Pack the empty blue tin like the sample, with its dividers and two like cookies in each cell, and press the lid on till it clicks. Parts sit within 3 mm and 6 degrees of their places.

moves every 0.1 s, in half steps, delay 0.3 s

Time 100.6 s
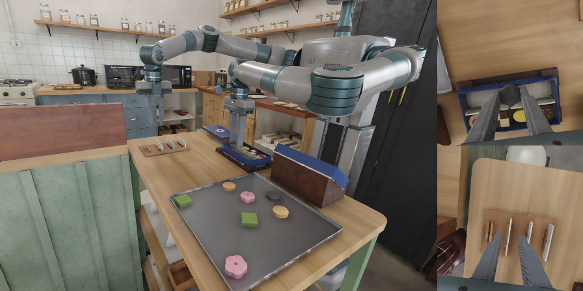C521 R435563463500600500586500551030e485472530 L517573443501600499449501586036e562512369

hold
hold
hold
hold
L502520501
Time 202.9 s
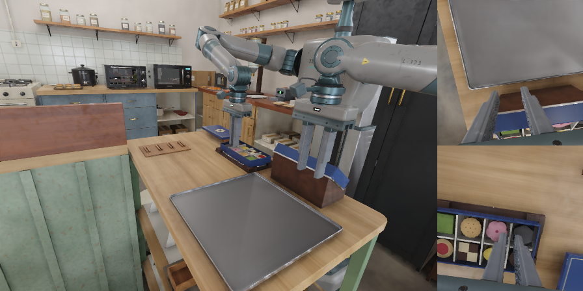C521 R517576453500600500447500585014e485474523 L558563368500600500449500586039e632504328

R484498565500450500540
R486498566500448500533
R486500566500448500500
R486498566500448500500
R486500566500450500500e504498568
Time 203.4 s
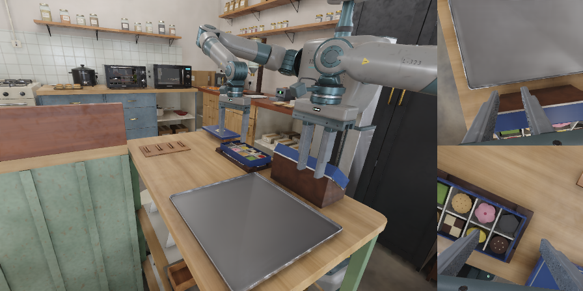C521 R514573463500600500425500566109e485471535 L558563368500600500449500586039e632504328

R485498567502450501500
R486498566502450501500
R486498566502450501500
R486500566500448500500
R486500566500448500500
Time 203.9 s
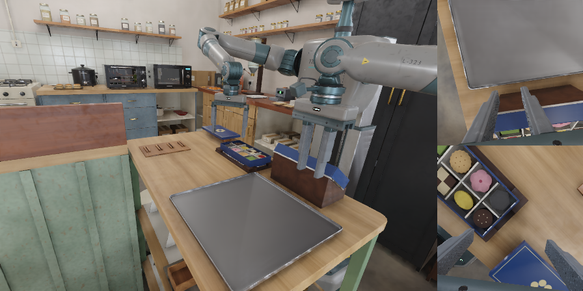C521 R511574476500600499406500535128e485471549 L558563368500600500449500586039e632504328

R484498565500450500500
R486498566500450500500
R486498566500450500500
R487498564500448500500e521522578
R487500564502450501500e521530578
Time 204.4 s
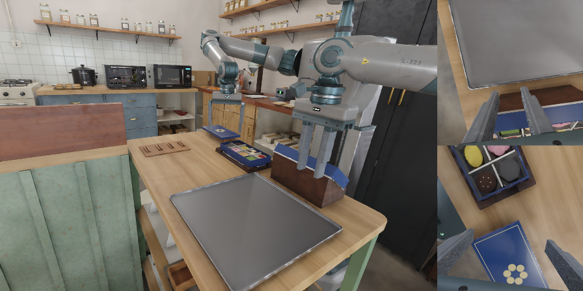C521 R508574487500600499400500504128e487472564 L558563368500600500449500586039e632504328

R487500564502450501500e523528575
R488500560502454501500e524518563
R488498548502462501500
R493498534500474500500
R496498519500484500500
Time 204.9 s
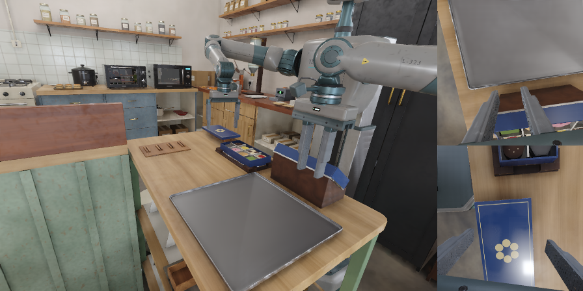C521 R505574501500600499406500466128e492476580 L558563368500600500449500586039e632504328

hold
hold
hold
hold
R502518501
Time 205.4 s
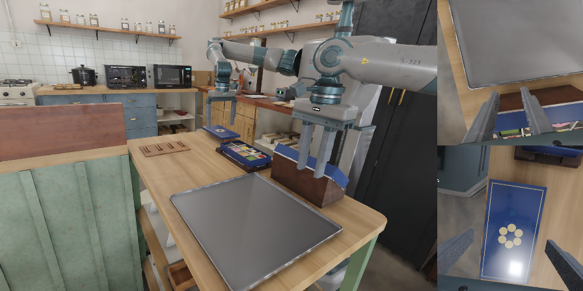C521 R503574508500600500414500449128e495478588 L558563368500600500449500586039e631505328

R501536498
R503546500
R501542498
R502528501
hold
hold
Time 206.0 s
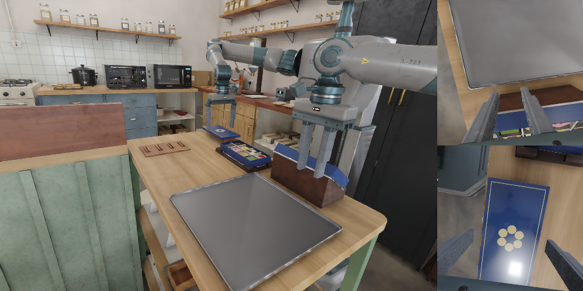C521 R503578508500600500414500449128e494480587 L558563368500600500449500586039e631505328

hold
hold
R502498501500500500462
hold
hold
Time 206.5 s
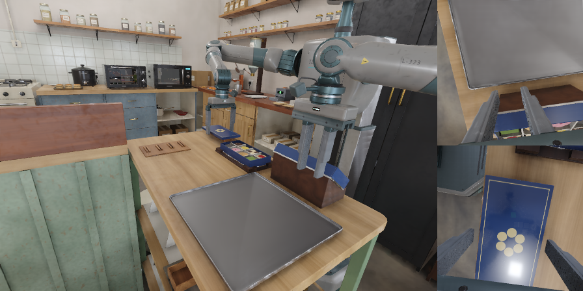C521 R503582508500600500414500449128e494482586 L558563368500600500449500586039e631505328

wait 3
R502484501
R502466497
R512444479
R524432456e486454454
R539442423e469452408
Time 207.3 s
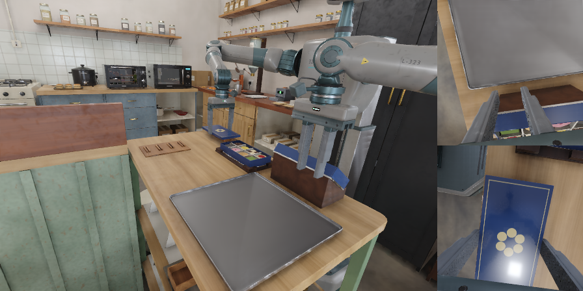C521 R503582508500600500414500449106e494482586 L558563368500600500449500586039e631505328

R553464396e458460368
R561484377e455474341
R566494370e462486327
R567498369e471490328
R569498370e483494329
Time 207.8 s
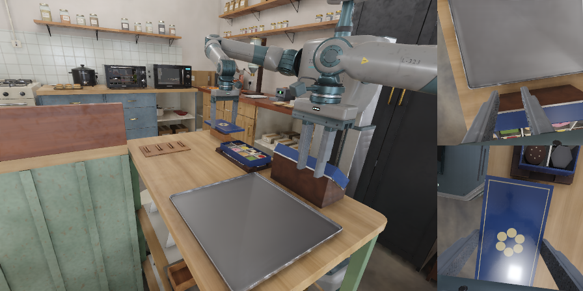C521 R507572500500600500414500449106e490474575 L558563368500600500449501586039e631504328

R569498370e494498330
R567498369e504502334
R564502374e512508343
R559508385e517510361
R545516414
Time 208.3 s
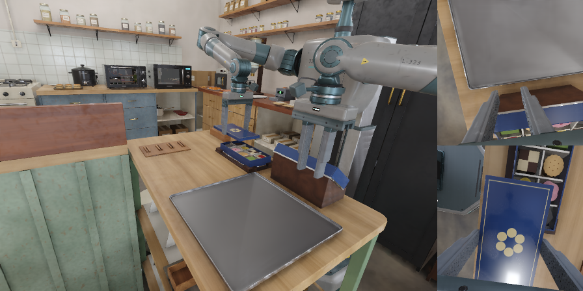C521 R520571472500600501414500449106e484471541 L558563368500600500449500586039e631504328

R531524446
R514520476
R506512492
hold
hold
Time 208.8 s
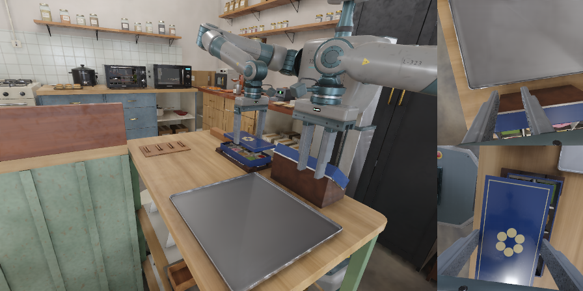C521 R531573450500600501414500449106e487473515 L558563368500600500449500586039e631504328

hold
R486502488500498500500
R474504474
R470508469
R476510476
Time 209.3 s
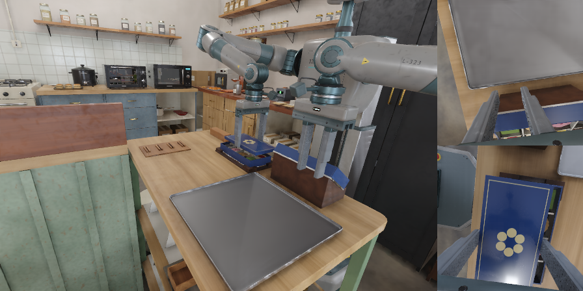C521 R531575449500600500414500449106e487474513 L558563368500600500449500586039e631504328

R486512485
R492512494
R497512500
R500514503
R500516503
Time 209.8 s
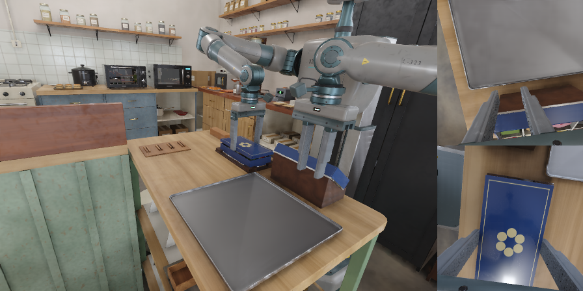C521 R527577444500600500415500448106e487477512 L558563368500600500449500586039e631504328

R500516503
R502512501
hold
hold
hold
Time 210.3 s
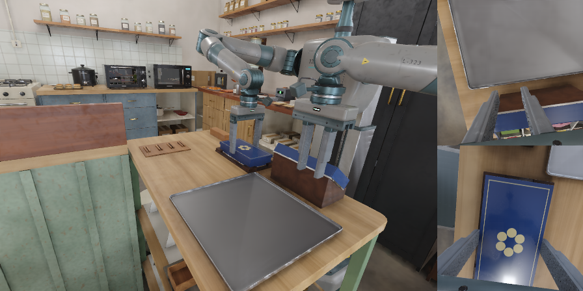C521 R526580444500600500415500448106e487479511 L558563368500600500449500586039e631504328

R500506503
R500512503
R500518503
R500522503
R500524503
R502520501
R502512501
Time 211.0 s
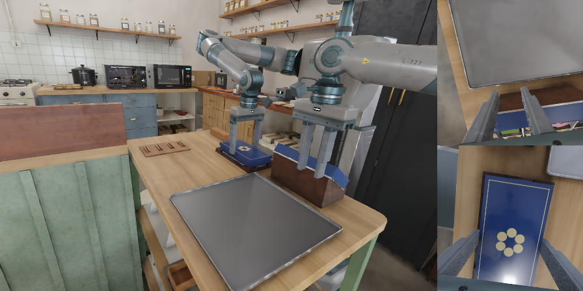C521 R526580444500600500414500448106e487479511 L558563368500600500449500586039e631504328

R502502501
R502500501
R502500501500500500523
hold
hold
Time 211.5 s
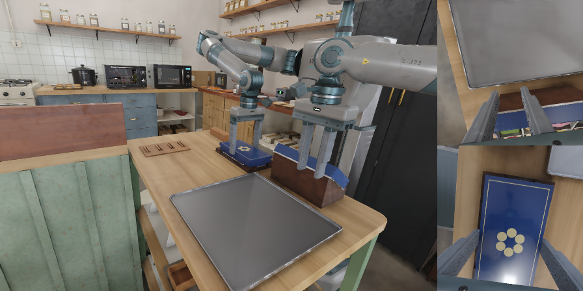C521 R526580444500600500415500448106e487480511 L558563368500600500449500586039e631505328

hold
hold
hold
hold
hold
hold
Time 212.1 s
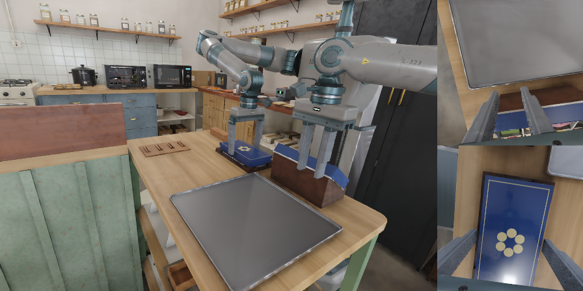C521 R526581444500600500415500448128e487480511 L558563368500600500449500586039e631504328

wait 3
R499498504
hold
hold
R500500503
hold
hold
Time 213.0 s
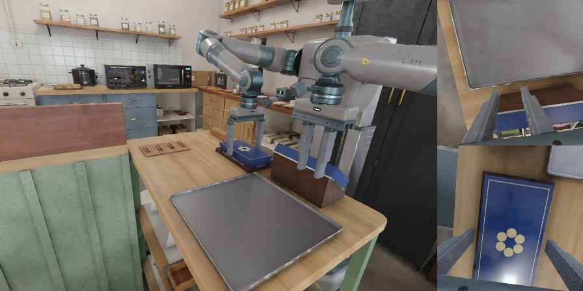C521 R526581444500600500415500448128e487480511 L558563368500600500449500586039e631504328

R501480506e501482506
R500458510
R495422528
R491394548
R485376567
R483374576e505420598
R486394569e507432588
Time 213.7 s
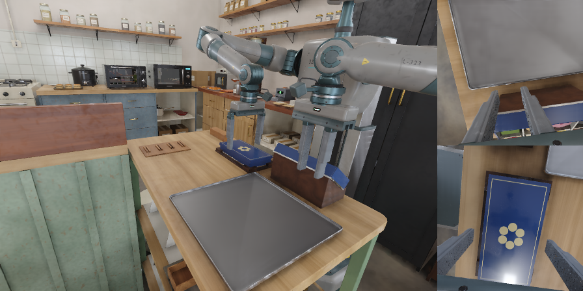C521 R526574446500600500414500448128e487476513 L558563368500600500449500586039e631505328

R491422552
R496454534
hold
hold
hold
